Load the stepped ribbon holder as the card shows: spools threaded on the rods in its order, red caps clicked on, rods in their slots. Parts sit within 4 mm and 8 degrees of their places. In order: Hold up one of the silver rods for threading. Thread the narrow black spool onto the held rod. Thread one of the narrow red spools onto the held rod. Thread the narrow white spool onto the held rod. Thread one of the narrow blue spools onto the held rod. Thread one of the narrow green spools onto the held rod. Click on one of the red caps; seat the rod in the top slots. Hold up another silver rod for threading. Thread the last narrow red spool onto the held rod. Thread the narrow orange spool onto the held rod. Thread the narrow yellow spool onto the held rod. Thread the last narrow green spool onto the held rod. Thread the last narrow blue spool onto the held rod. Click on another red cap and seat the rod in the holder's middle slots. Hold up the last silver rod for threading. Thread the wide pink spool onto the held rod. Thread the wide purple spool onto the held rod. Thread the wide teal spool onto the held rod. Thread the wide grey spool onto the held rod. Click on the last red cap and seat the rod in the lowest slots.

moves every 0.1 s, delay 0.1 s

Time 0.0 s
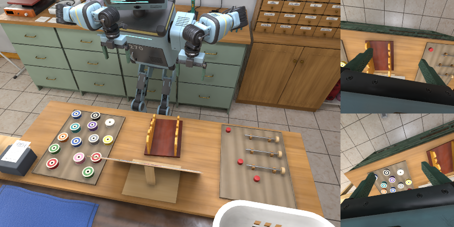C546 R433660496500600500596500472110e367619534 L523668471500600501596500471110e578619523

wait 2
R501500498499500499500
R502501495497499499500
R503502492496498498500
R504502489494498497500
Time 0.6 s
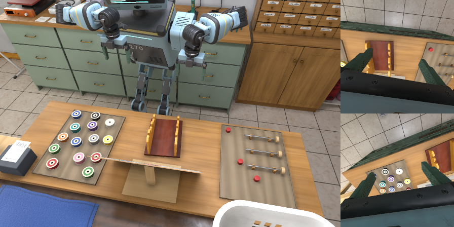C546 R433661494501600497596498473110e367620534 L523668471500600501596500471110e578619523

R505501486492497496500
R507500483490496495500
R509500480488495495500
R510499478486494494500
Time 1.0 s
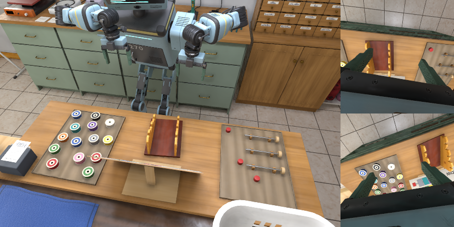C546 R436661488508599485597489479110e366621534 L522668471500600501596500471110e578619523

R511496475485494494500
R512493473483493493500
R513491472481491493500
R514487472479490493500
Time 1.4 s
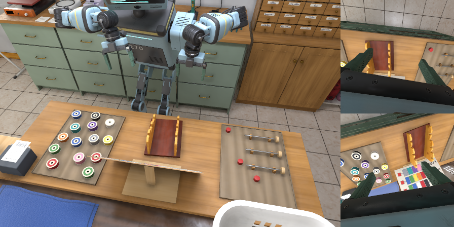C546 R442659477521591464597475493110e364624533 L523668471500600501596500471110e578619523

R516482472477489493500
R516478474475488493500
R516473476473487494500e491515498
R517468480471486494500
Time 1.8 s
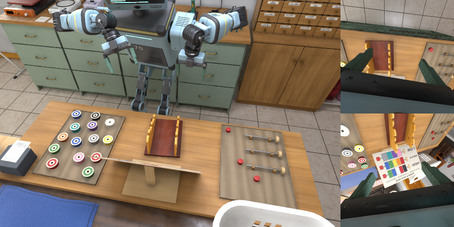C546 R449650465538571440592468521110e361628533 L523668471500600501596500471110e578619523

R518464484469486494500
R511461487468486496500
R498460487467489498500
R489460489466491500500
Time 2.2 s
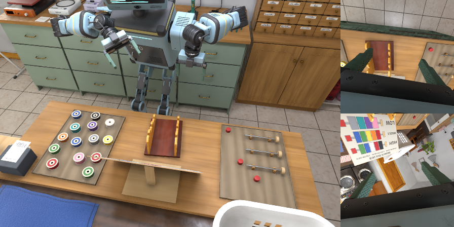C546 R455634458557535426582478553110e357634532 L523668471500600501596500471110e578619523

R485461494465491503500
R484463501464491505500e479514511
R484467509464492507500e480515511
R485473515464492509500e482516510
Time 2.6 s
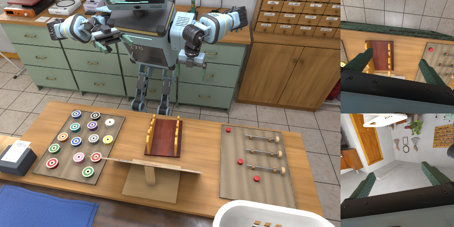C546 R449618457567497426574514566110e349640536 L523668471500600501596500471110e578619523

R484478520464493511500e481516511
R481483522464494513500e481517514 Le501502500
R475486522466496514500e481516517
R472490523467498515500e480512520
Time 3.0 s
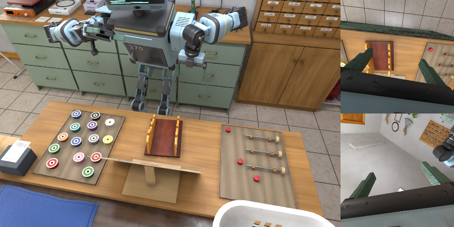C546 R441608466577473442561560552110e341647541 L523668471500600501596500471110e579619523

R472500523469499517500e480513520 Le500498500
R473506523471500520500e482512521
R474519520473501523500e482515522
R474523519475501524500e484511522
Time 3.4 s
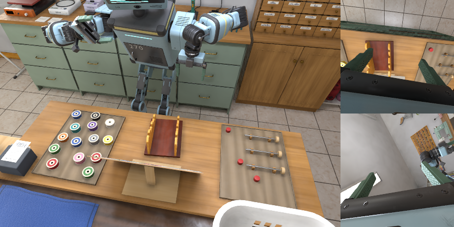C546 R428609476585471456540590517110e332652550 L523668471500600501596500471110e579619523

R474531515478501526500e484510524
R472535513480502528500e487508522
R470541510483502529500e488508522
R467545507486503530500e488507524
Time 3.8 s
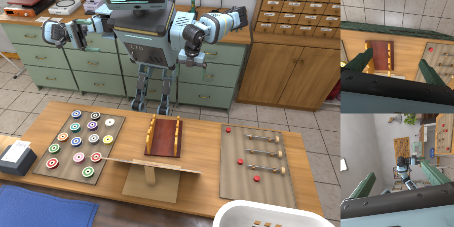C546 R416624482592493461501599484110e325657560 L523668471500600501596500471110e579619523

R463546505488504530500e489507524
R460546504491504530500e491506522
R456546503493504530500e492502523
R452544503496505529500e493502522
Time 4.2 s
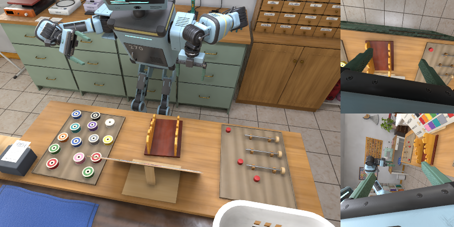C546 R399644484585525454458585468110e320660571 L523668471500600501596500471110e579619523

R450542505498506528500e494503521
R448539506500506527500e494502522
R448534507501506526500e495500521
R448530509502506525500e496501519
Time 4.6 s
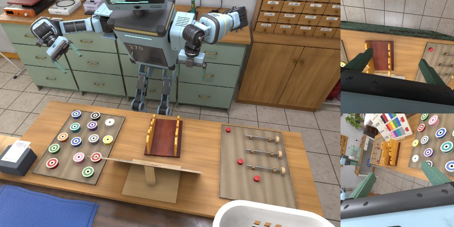C546 R377662486564555447425558470110e317661581 L523668471500600501596500471110e579619523

R449526511503507523500e497500518
R451523512504507521500e498501514
R454519513505506519500e498500515
R458516514505506517500e499500512
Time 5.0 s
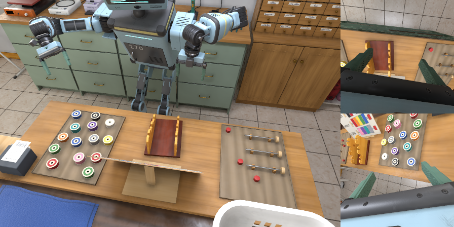C546 R355673490536575444407531480110e315662589 L523668471500600501596500471110e579619523

R462512514505506515500e499499511
R466510513504505513500e499499511
R471507512504505511500e499500510
R475504511504504509500e500500506
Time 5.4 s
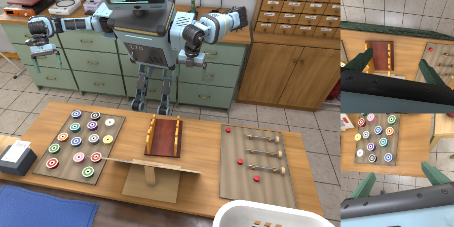C546 R338678496515583447401511489110e314661594 L523668471500600501596500471110e579619523

R481503509503503507500
R486504507502503505500
R491503505502502504500
R495500502
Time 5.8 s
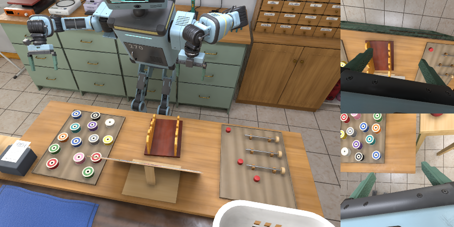C546 R330679499504586450400501494110e314661597 L522668471500600501596500471110e579618523

hold
hold
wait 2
L500501499499500500500
L501502496498500501500
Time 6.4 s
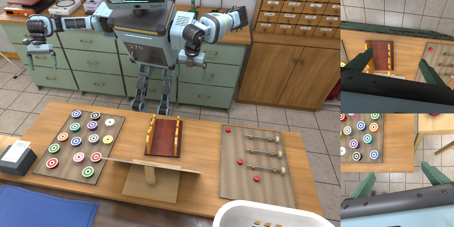C546 R330679499503587450400500494110e314661597 L523668471500600501596500471110e579618523

L502503493496500501500
L502504490494500501500
L502505488492501502500
L503506486491502502500e506506506
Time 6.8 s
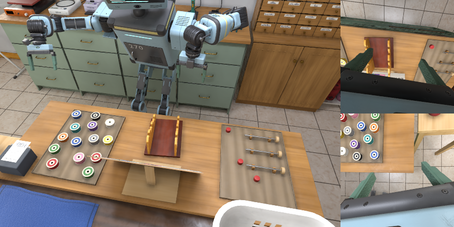C546 R330679499503587450400500494110e314661597 L523669468499600495596500471110e580620524

L503507483489502502500e506505507
L503506481487502503500e507507506
R500499500 L502505479486503503500e509509506
L502506477485504504500e510512506
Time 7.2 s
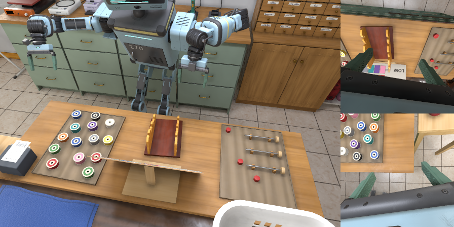C546 R330679499503587450400500494110e314662597 L524672461495598479595498468110e583622526

L500505476483505504500e511514506
R500500500 L498503477481507504500e511515507
L495500478480508504500e511516507
L491497479479510505500e511518507
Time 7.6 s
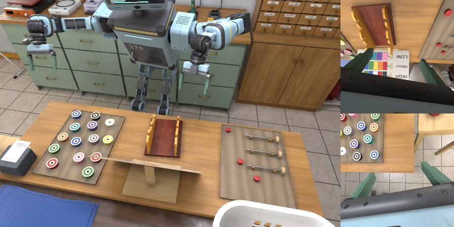C546 R330679499503587450400500494110e314662597 L524674450487589456592495462110e587628529

L487495480478512505500e511519506
L484492484477514505500e510521506
L480487488475515505500e509521506
L475483493474517504500e509523505
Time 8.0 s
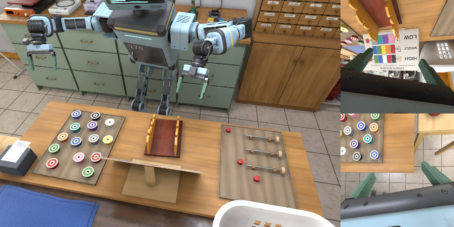C546 R330679499503587450400500494110e314662597 L519672442471569433585486449110e591636531

L472478498473519504500e508524504
L470474503471520503500e507523504
L470469509469521502500e505522503
L470466515467522500500e505524502
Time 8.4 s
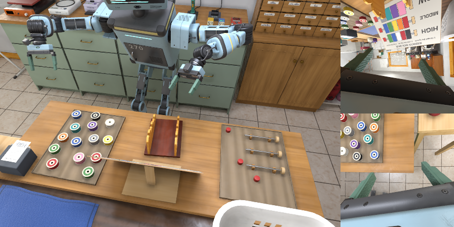C546 R330679499503587450400500494110e314662597 L507663440448536423570466437110e595645533

L472463520464522498500e503523500
L475464524462521496500e502519500
L479465527460520494500
L483468530458519491500
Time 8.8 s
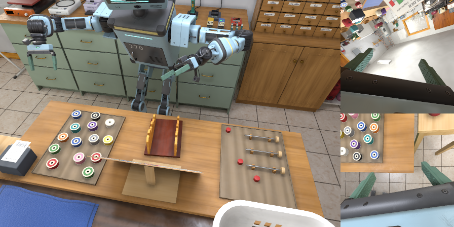C546 R330679499503587450400500494110e314662597 L496649447427504432550436442110e596654534

L487473532456518489500
L490483533456517488500
Re499500500 L492493533456516486500e498510495
L493503532456515484500e499505495
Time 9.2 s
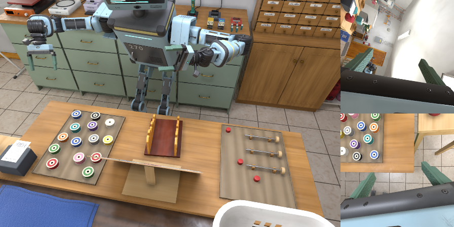C546 R330679499503587450400500494110e314662597 L489636462408480466524403492110e596660532

L495512532456516483500e498506494
L499522527460516482500e496505491
L502529522462516481500e496503491
L505533517464516480500e496504491
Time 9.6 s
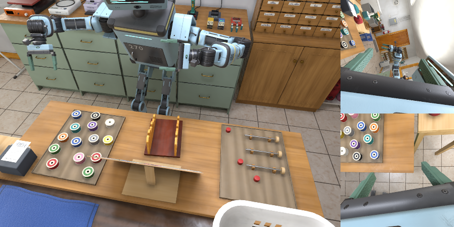C546 R330679499503587450400500494110e314662597 L487641476400494498504414550110e594662530

L509536511467515479500e495503490
L514539505470515478500e495502490
L518538500472515478500e495501490
L522536496475514478500e495501491
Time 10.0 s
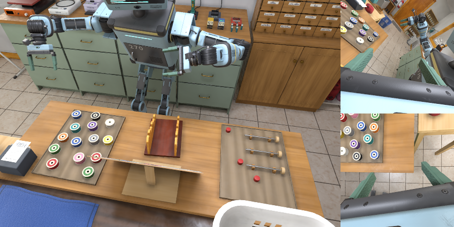C546 R330679499503587450400500494110e314662597 L490656481406530516499449586110e593663526

L524534493478513477500e496499492
L527530490480513477500e496498492
L529525488483512478500e495497491
L530521487486510479500e495497491
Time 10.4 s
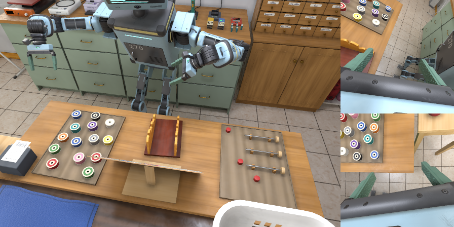C546 R330679499503587450400500494110e314662597 L501671478426565517507482598110e591662522

L530517487488509480500e495497492
L530513488489508481500e496497494
L528509488491507482500e497495495
L527506489493506483500
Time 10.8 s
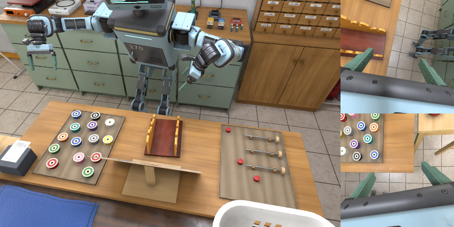C546 R330679499503587450400500494110e314662597 L513678473448584513517496598110e589661519

L524503491495505485500
L521502492496504487500
L518500493496503489500
L516500495497503491500e500495499
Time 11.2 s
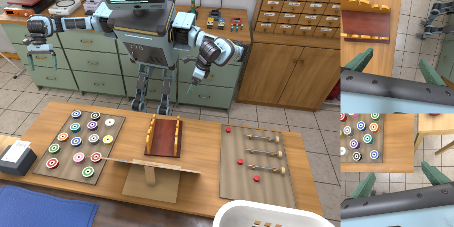C546 R330679499503587450400500494110e314662597 L525681468472596507526500597110e587660517

L512499497498502493500
L509499498499501495500
L505499498
L502500499500500499500
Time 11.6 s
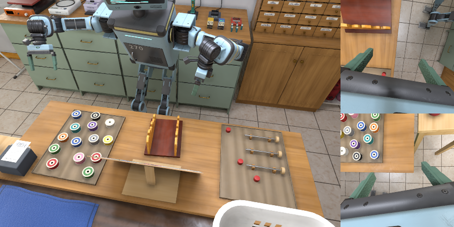C546 R330679499503587450400500494110e314662597 L531680467483598505529500596110e587659516

L500500500
hold
hold
hold
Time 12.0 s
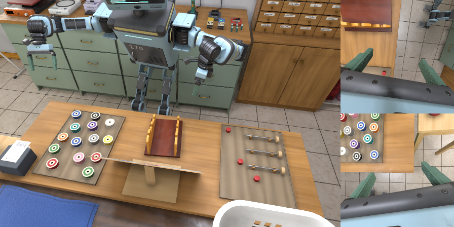C546 R330679499503587450400500494110e314662597 L531680467484599505529500596110e587659516

B503503502
B510510506
B517517511
B523524514
B527529517
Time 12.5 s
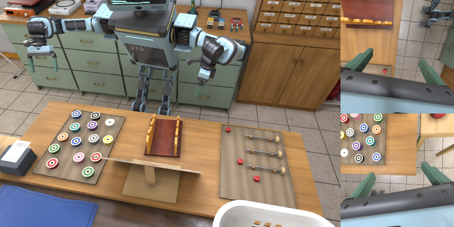C546 R334679493504586450400500493110e317662590 L536680464484599504527500596110e591659514

B530532519
B532533521
B532532520
B529530519
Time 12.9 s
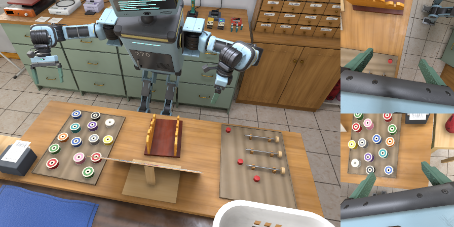C546 R350679469507587450401500487110e327662565 L553680451484599504522500598110e605659505

B525526516
B520521513
B513514509
B506507504
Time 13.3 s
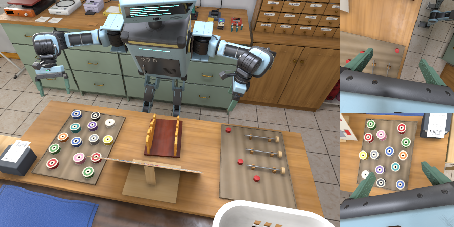C546 R365679449509587451402500482110e337662544 L569681441483599503517500599110e617659498

hold
hold
hold
hold
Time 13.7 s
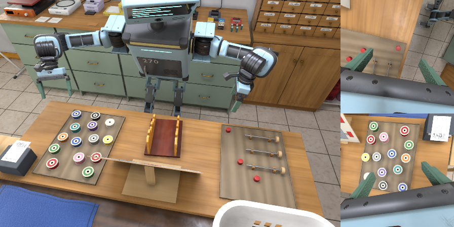C546 R366679447509587451402500481110e339662541 L571680441484599503516500599110e619659497

hold
hold
hold
R500510500500500500460 L512502498500500500460
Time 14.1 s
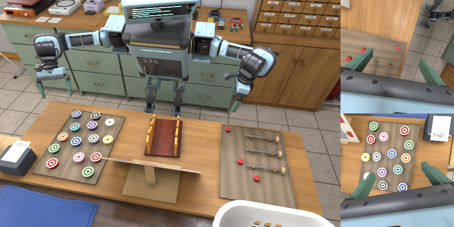C546 R367679447509587451402500481110e338662541 L571680441484599503516500599110e619659497

R500520500500500500460 L527505495500500500460
R499528500500500500460 L540508493500500500460
R499531500500500500471 L547509491500500500460
R499527500 L551510490500500500469
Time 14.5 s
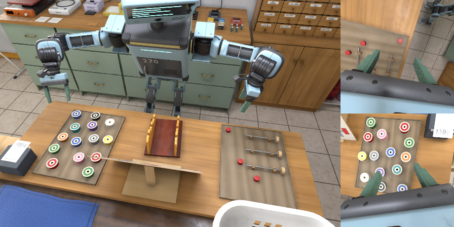C546 R366689447510587451402500481070e338663544 L584683438483599503516500599074e621659501

R500519500 L552510490
R500510500 L553510490
L553510490
L553511490
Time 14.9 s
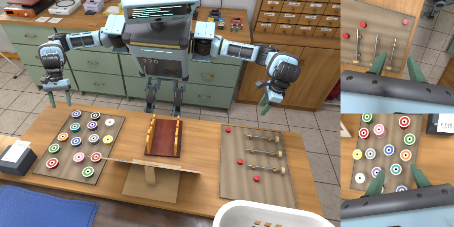C546 R366696447510587451402500481062e338665546 L607687434483598503516500599050e623659505

L552512490
L549518491
L545526491
L535537493
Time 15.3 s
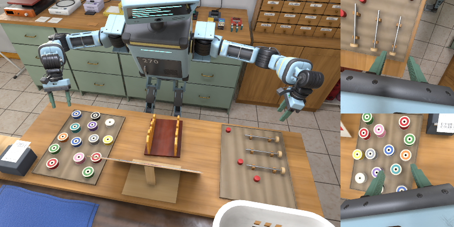C546 R366696447510587451402500481062e338665546 L629694430483598503516500599050e622660502

L523546494
L512549496
L504547498e501506502
L501538500e501505503
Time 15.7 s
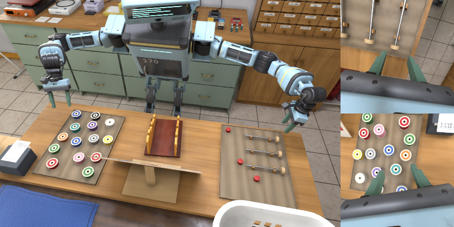C546 R366696447510587451402500481062e338665546 L638714429483598503516500599050e620664499

L500526500
L500514500
hold
hold
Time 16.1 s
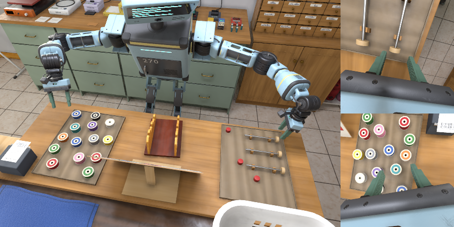C546 R366696447510587451402500481062e338665546 L638723429483599503516500599050e620666500

hold
hold
L498509498
L497518496500501499500
L497522496
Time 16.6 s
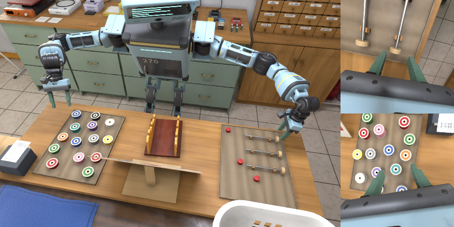C546 R366696447510587451402500481062e338665546 L637726428483599503516500599050e620667499

L498521497
L500519498
L500515499
L500509500
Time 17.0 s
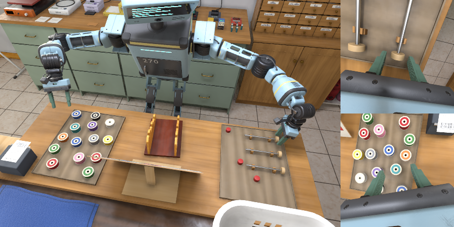C546 R366696447510587451402500481062e338665546 L637735427484599503517500599050e619670497

L500503500
hold
hold
L500500500500500500460
L500500500500500500460
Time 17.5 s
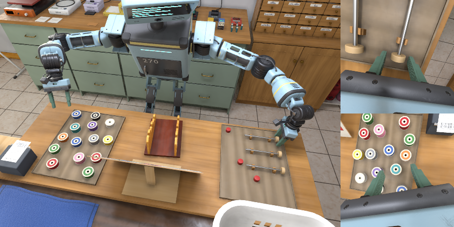C546 R366696447510587451402500481062e338665546 L637736427484599503517500599050e618670497

L500500500500500500460
L500500500500500500467
hold
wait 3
R510506507500494500500 L500487500
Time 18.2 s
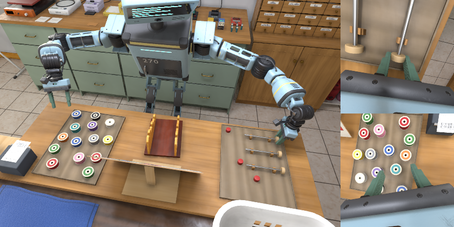C546 R366696447510587451402500481062e338665546 L637736427484599503517500599030e618670497

R521513515500487500500 L499474500499500500500
R530520522500481501500 L494462500498500500500
R537525526500476501500 L486457499497500500500
R540527528500474500500 L472463496493499501500
